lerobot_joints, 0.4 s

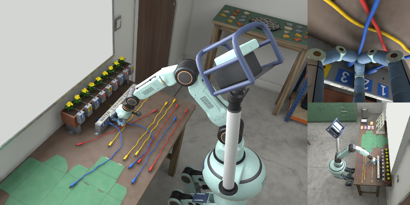R joints -7 28 99 -12 18 -74, 587 62 20, 40 1 -92, -1 100 0, 1, tips 0 -12 131, 4 4 132, -7 6 131. Torso joints 137. Base. Camera -56 1090 1228, 29 -70 -65, -89 -44 8
{"j1.pos": -6.9, "j2.pos": 28.3, "j3.pos": 98.9, "j4.pos": -11.8, "j5.pos": 18.1, "j6.pos": -73.7, "grip.pos": 1, "thumb_x.pos": 0.0, "thumb_y.pos": -11.6, "thumb_z.pos": 131.4, "index_x.pos": 3.5, "index_y.pos": 3.7, "index_z.pos": 131.9, "middle_x.pos": -7.2, "middle_y.pos": 5.9, "middle_z.pos": 131.2, "t1.pos": 137.0, "forward.pos": 0.0, "left.pos": 0.0, "turn_left.pos": 0.0}

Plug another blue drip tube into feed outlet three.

{"j1.pos": -7.0, "j2.pos": 25.8, "j3.pos": 101.3, "j4.pos": -13.1, "j5.pos": 18.5, "j6.pos": -71.6, "grip.pos": 20, "thumb_x.pos": 0.0, "thumb_y.pos": -22.2, "thumb_z.pos": 132.6, "index_x.pos": 19.6, "index_y.pos": 11.1, "index_z.pos": 132.8, "middle_x.pos": -18.9, "middle_y.pos": 10.5, "middle_z.pos": 132.7, "t1.pos": 137.0, "forward.pos": -0.3, "left.pos": 0.0, "turn_left.pos": 0.0}
